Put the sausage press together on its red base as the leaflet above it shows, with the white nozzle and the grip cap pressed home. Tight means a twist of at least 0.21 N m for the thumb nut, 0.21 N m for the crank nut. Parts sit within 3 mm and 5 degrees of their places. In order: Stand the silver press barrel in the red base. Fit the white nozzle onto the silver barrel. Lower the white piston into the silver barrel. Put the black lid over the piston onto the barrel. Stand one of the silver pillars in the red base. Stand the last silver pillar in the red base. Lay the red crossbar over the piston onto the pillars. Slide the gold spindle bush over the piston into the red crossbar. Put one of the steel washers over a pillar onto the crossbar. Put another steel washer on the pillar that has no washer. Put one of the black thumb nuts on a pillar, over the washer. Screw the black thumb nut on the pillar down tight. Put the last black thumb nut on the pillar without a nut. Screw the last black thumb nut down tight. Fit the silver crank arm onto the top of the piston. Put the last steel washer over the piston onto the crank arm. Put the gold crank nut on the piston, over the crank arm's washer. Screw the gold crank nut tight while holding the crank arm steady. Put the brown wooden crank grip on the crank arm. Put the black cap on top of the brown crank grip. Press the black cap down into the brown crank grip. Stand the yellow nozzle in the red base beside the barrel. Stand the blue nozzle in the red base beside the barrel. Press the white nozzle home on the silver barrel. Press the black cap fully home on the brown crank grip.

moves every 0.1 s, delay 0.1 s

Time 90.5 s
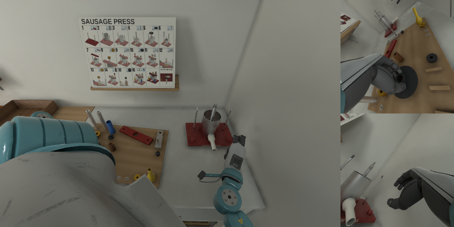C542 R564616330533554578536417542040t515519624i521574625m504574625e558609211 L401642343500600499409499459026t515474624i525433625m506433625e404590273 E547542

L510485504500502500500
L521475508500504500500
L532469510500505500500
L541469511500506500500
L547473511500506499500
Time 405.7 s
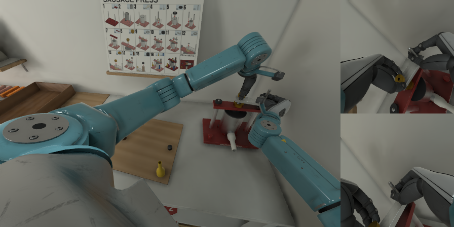C542 R595578361502516599599487500000t515537623i520547625m505546622e577570244 L574579365499600500436499423024t517474625i524436625m506434626e494561335 E547542

L499500501500549499500t500488497i499502499m500505498
L499500502499549499500
Rt501519493i500489496 L500500502500546499500t499491498i500503499
L501499502500530499500t499498500i500501500m500502500
L501499501500509500500t499501500i500499500m500499500
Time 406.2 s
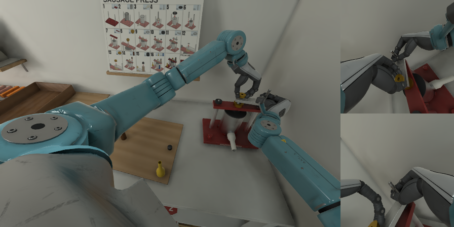C542 R595578361502516599599487500000t515538623i521547625m505546622e577570244 L574579365500600500400500492022t518472624i523435625m507434625e490558338 E547542

Ri497488495m500499500 L501500501500483501500t499502500i500498500m500498500
Rt503514495m500498500 L500501501500462501500t499502500i500497500m500497500
Ri495488494 L500500500500453500500t499502500i500497500m500497500
Rt503514494m500497499 L500500499500451499500t499504500i500495500m500495500
Rt503515494 L501500499500451499500t498504500i500495500m500495500
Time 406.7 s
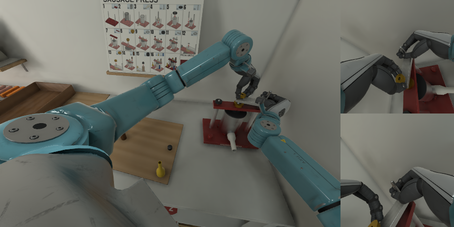C542 R595578361502516599599486500000t516541623i525545624m504546623e577570244 L574579365499600500413500450029t517475624i523432625m507431625e489560338 E547542

L501500500500450500500i500496501
Rt504515494 L501500500500450500500
L500500500500454500500t499496500i500501500m500503500e530490485
L500500500500471500500t499490500i500507500m500509500
Ri494489495 L500500500500491501500t499488500i500512500m500512500
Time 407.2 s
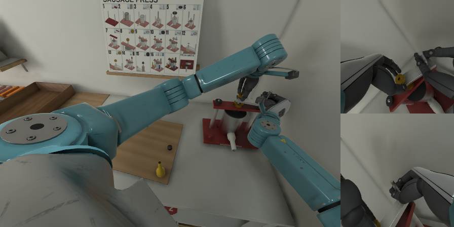C542 R595578361502516599599486500000t516541622i525545624m504546623e577569244 L574579365500600500480500402034t515477624i523428625m507428625e500559332 E547542

L500500500500517501500t500489500i500511500m500511500
L500500500500538500500t500498499i500499500m500499500
Rt505515494 L500501500499548500500t501493497i499499499m499500498
Ri497488494 L500501500499549500500t501487496i499502498m499503497
L500500500500549499500i499504498
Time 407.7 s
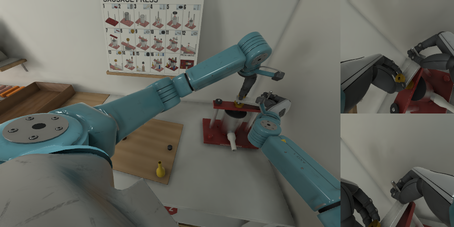C542 R595578361502516599599486500000t515541622i522547625m504546623e578569244 L574579365499600500436499423024t516472624i523433626m506434625e494560335 E547542

L500500500500549499500t500487496i500507498m500506498
Ri499489495 L500499500500549499500t500488497
L501499500500546499500t500491498i500505499m500504499
L501499500500530499500t500497500i499501500m500501500
Ri500490496 L501499500500509500500t500501500i499499500m500499500
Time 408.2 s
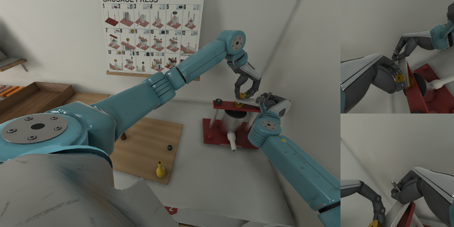C542 R595578361502516599599486500000t514540623i519547624m504546623e577569244 L574579365500600500400500497022t516471624i524434625m506435625e490558338 E547542

L500499500500483501500i499498500m500498500
L500500500500463501500t500501500i500497500m500497500
L500501499500453500500t500501500i500497500m500497500
L500501499500451500500t500506500i500494500m500495500e502504498
L501500500500450500500t500507499i500496500m500495500
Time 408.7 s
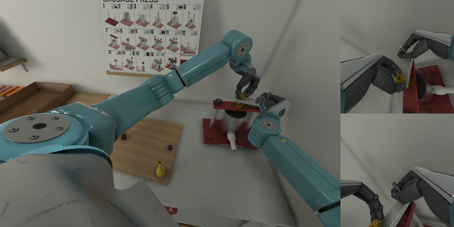C542 R595578361502516599599486500000t514540623i520548625m504546623e578569244 L574579365500600500413499450029t515474625i523430625m506431625e489560338 E547542

L501499500500450500500t500505499i500498500
L500500500500451500500t500502500
L500500500501454500500
L500500499501471500500
L500500499500489500500
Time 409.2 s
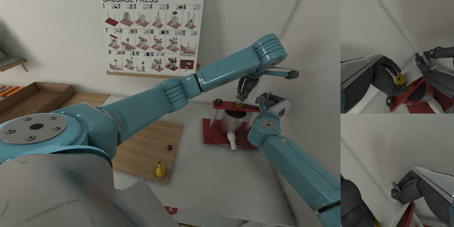C542 R595578361502516599599486500000t514540623i520548625m504546623e577569244 L574579365500600500480500402038t515480624i523427625m506427625e500558333 E547542

hold
hold
L500500500500500501500t500497500i501502500m500502500
L500500500500502501500t500491500i501507500m500508500
L500500500500519500500t500488500i500511500m500511500
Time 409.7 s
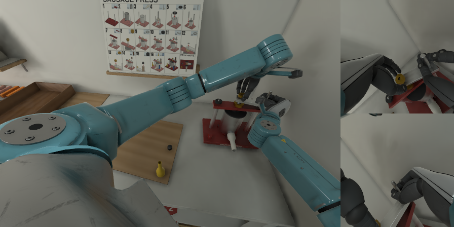C542 R595578361502516599599486500000t514540623i520548625m504546623e577569244 L574579365500600500485500401036t515478624i524428625m506428625e503558331 E547542

L500501500500538500500t500488500i500511500m500511500
L499500501500548500500t500499499i500499500m500499500e468505517
L499501501499550500500t500494497i499499499m500500498
L500501500499549499500t500489496i499501498m500502497
L500500501500549499500t499488497i499504499m500504498
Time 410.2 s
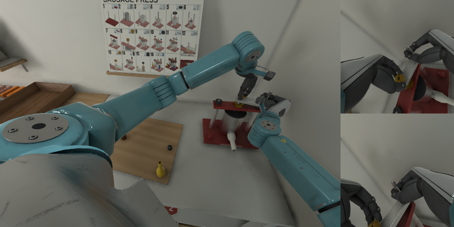C542 R595578361502516599599486500000t514540623i520548625m504546623e577569244 L574579365499600500423499436023t517472624i524434625m506434625e491560337 E547542

L500499501500550499500i499505499m500505499
Rt505516493 L500499501500547499500t499492498i500503499m500504499
L501499501500530499500t500498499i500501499m500501499
L501499501500509499500t500501500i500499500m500499500
L501499501500483500500t500501500i500498500m500498500
